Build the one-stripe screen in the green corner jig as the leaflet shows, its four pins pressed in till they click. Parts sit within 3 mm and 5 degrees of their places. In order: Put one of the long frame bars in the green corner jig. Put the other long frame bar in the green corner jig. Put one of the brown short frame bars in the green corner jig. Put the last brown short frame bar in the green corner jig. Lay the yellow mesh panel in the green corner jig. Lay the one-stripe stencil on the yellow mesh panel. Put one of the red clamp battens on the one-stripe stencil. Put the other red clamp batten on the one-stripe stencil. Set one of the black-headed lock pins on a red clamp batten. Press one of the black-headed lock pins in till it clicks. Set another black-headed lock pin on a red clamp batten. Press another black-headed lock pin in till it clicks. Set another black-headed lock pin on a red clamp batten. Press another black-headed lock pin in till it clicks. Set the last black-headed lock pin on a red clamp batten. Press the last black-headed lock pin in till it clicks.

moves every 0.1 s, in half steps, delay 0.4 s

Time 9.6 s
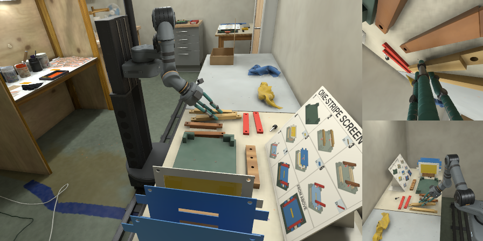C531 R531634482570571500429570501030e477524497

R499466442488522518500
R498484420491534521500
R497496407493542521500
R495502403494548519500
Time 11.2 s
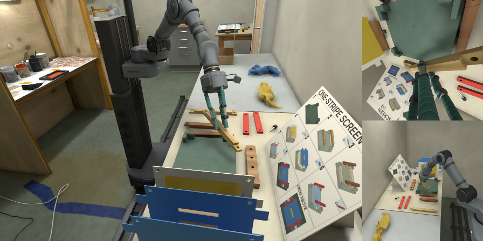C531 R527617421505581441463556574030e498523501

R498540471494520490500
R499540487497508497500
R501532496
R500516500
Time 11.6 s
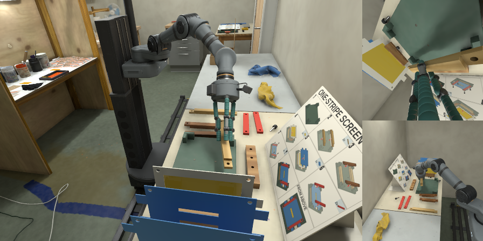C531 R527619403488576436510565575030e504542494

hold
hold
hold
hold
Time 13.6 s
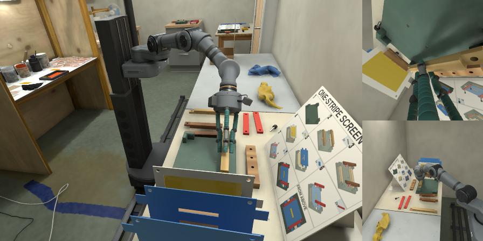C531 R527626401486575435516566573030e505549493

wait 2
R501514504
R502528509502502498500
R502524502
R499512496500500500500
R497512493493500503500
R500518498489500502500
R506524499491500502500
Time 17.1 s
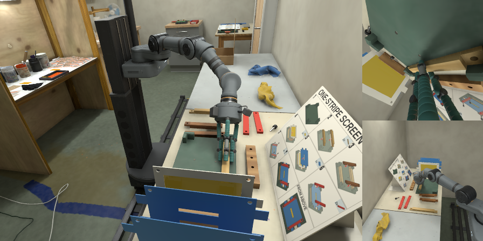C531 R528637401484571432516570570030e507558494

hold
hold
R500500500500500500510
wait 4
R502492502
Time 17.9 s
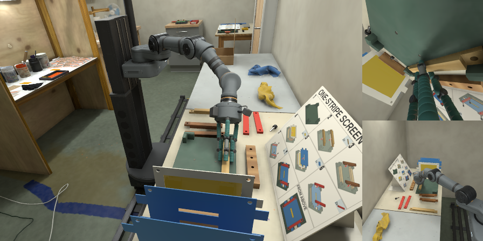C531 R528637401484571432516570570039e507558494

R505480505
R506462512502496500500
R502446519503492503504
R500448535508484508500
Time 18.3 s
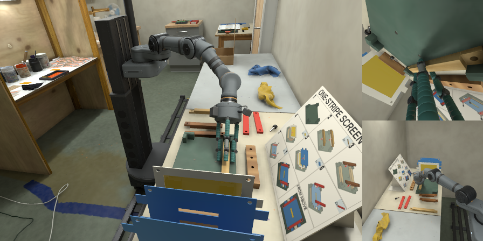C531 R528637401484571432516570570040e508557494

R499464549513476513500
R496480561515468516500
R495494569517460516500
R493500574517456514500
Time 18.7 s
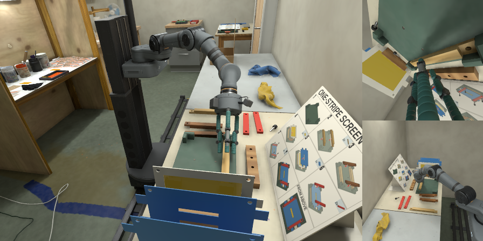C531 R529627406487573433509568572044e507544497

R491504574517456514500
R493504576516456512500
R495504577514458509500
R492504578513458507500
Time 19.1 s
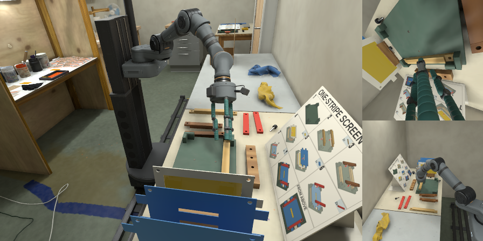C531 R527624422499580440476558578044e503528503

R492504578511458505500
R492506580510460502500
R494506583508462500500
R495506585506462499500
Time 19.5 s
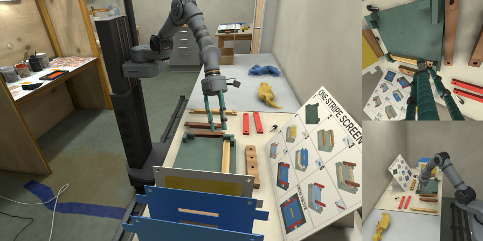C531 R526624436510585448452550572044e497517508

R494504581506464499500
R489502575505466497500
R489502573503468495500
R491502576504470493500
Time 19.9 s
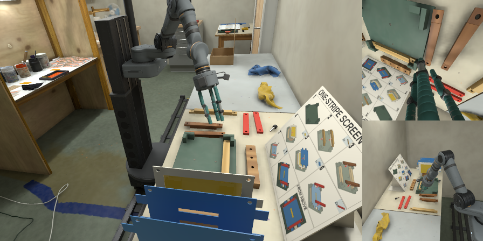C531 R526624454525587457432547556044e493513519

R493502576502472492500
R493502576502474490500
R493500576501476488500
R493500576501478486500
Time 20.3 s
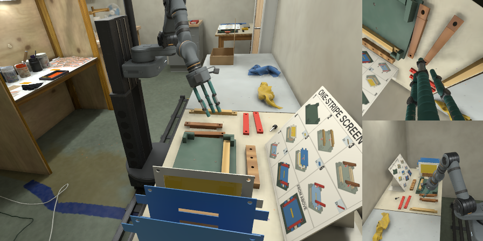C531 R524624473539586468421550537044e487512529

R495500575502480484500
R497506567504484484500
R501514560505488487500
R507524543504490491500
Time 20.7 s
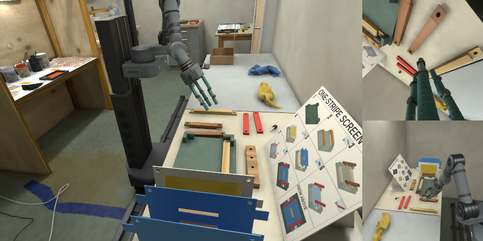C531 R523624487551582475421556524044e480513536

R511532525506490493500
R512530511
R510522500502498498500
R506512499
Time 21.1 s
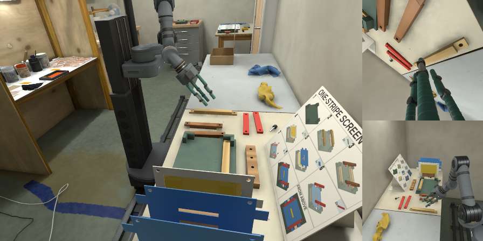C531 R523626500561577482425564518044e476516537

hold
hold
hold
hold
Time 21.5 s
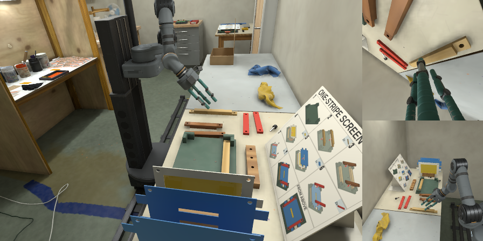C531 R525631501563576486426565517044e476520534

R503510497
R508522494502500502500
R516530493
R518534494
R515526497
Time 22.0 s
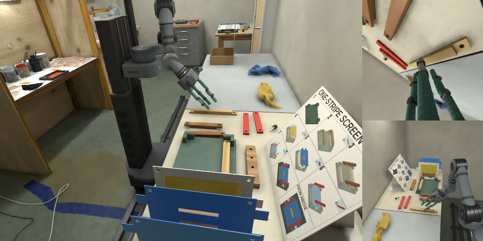C531 R525633501563576486426565517044e477521533

R509516498500500500476
R505508497
hold
R500502500
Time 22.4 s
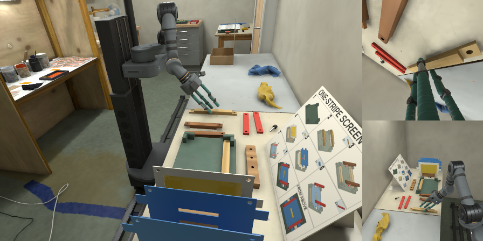C531 R529639500562577486425564518044e480526530

hold
hold
hold
hold
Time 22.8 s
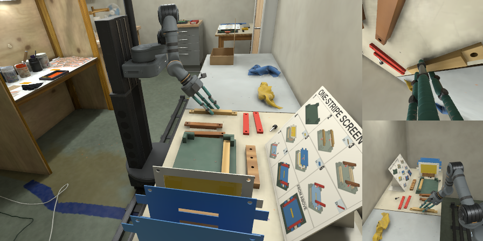C531 R529640499562577486425564518031e480528530

hold
hold
hold
hold
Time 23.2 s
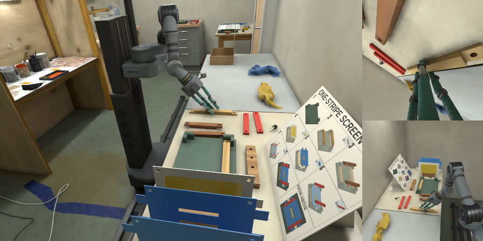C531 R529640499562577486425564518030e480528530

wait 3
R500488500
R500474500
R500454500500502500500
R499438494500504500500e500446518
R492438480500510500500
R485452460502518500500
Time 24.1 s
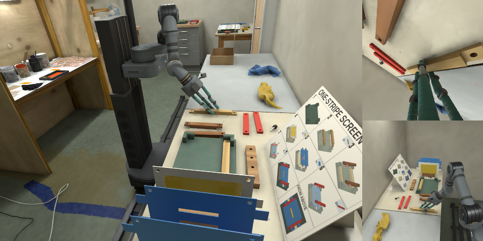C531 R529638499562577486425564518030e480525531

R474472435502530500500
R466488414500540500500
R462498405500546500500
R461500403500548502500
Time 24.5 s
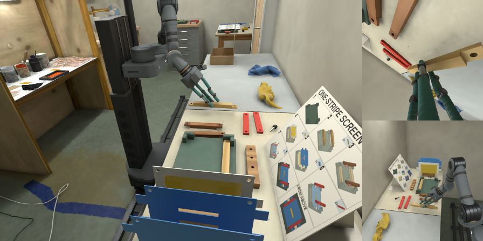C531 R528626496561577482426564522030e479515535

R459500402500548502500
R457500402500548502500
R457502400500548500500
R457502400500550502500
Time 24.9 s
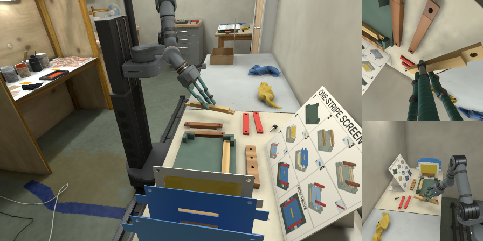C531 R521624478553578466436563544030e479515532

R459500400500550502500
R459500402500550502500
R457500402500550502500
R457500402500548502500
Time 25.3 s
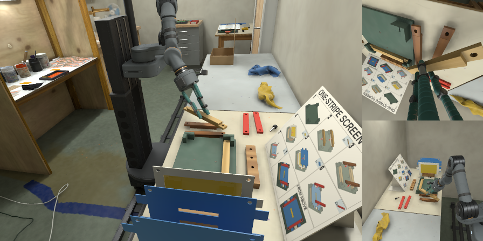C531 R511624457537579451455562565030e480519526

R457500402500548502500
R457500402500548500500
R459502409500546500500
R463504418500540502500e513548443
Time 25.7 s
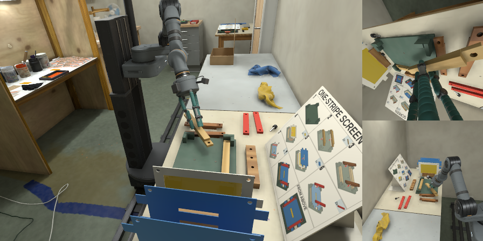C531 R502625436516580442481560577030e484524517

R474506441500528502500e509544461
R485506466498518500500
R493504484498508500500
R499500496
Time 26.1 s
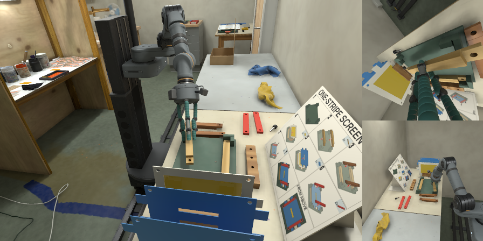C531 R493625416494581441508559580030e487531503

hold
hold
hold
hold
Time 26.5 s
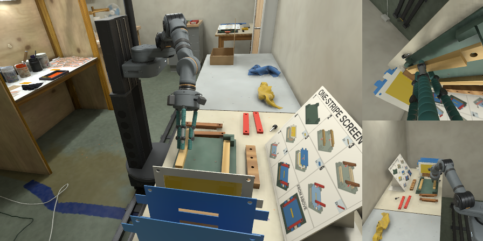C531 R490626409487581442517559579030e488535500

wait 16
R500502500
R503514503
R505526505
R502520500
R499510494498500502500
R497512493494500501500
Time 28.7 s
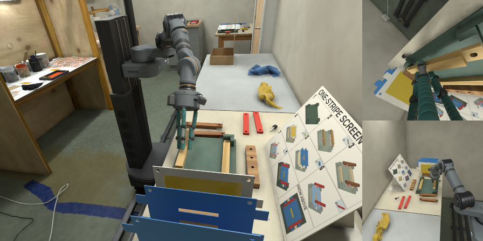C531 R490627409487581442517559579030e488536500

R498518500491500502500
R496520501493500503500
R491522502498500502500
R493522503
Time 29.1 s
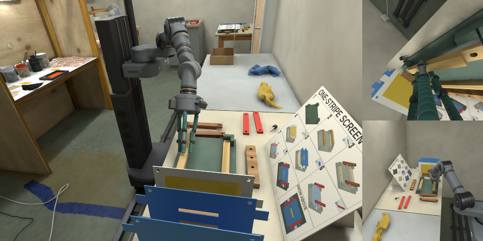C531 R491631409487580441517560578030e489540501

R498516502
R498512502
R498506502500500500500
hold
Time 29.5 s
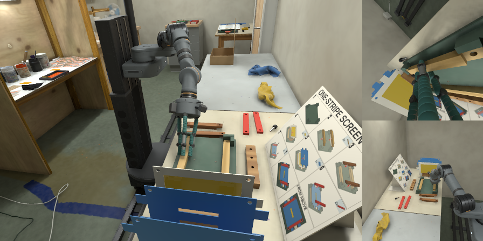C531 R490636409486577437516564575030e489546503

hold
hold
hold
hold
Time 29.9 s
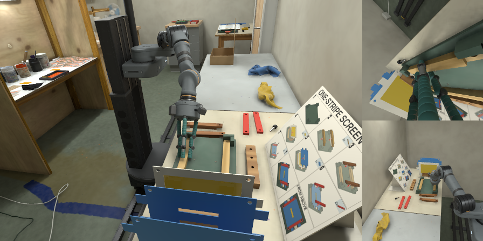C531 R490637409486577438516564575030e489547503

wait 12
R498502502500500500510
hold
hold
hold
R502494500
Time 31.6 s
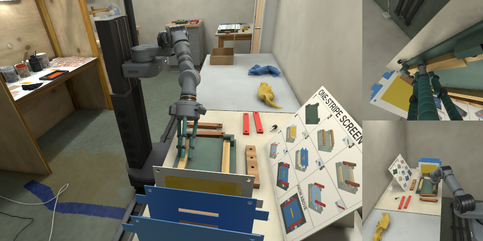C531 R490637410486577437516564575030e489547503

R502484502
R503468507500498500500
R505450515500492500500
R510444529500482500504
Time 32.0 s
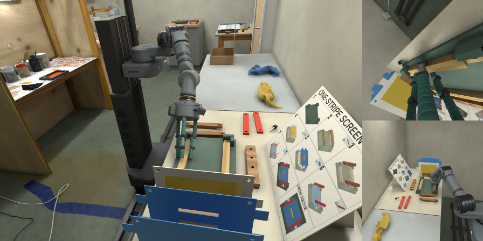C531 R489637410486577437516564575040e489547503

R514456546500468500500
R516474563498454500500
R521488579497440497500
R525498588497432497500
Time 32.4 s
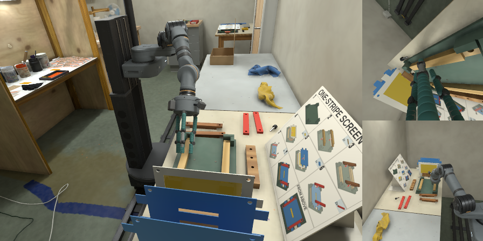C531 R490629412489576436513564575040e487537508

R524502592498428498500e443468518
R526506592498426498500e444468502
R526506594499426496500e445482491
R525506598499428496500
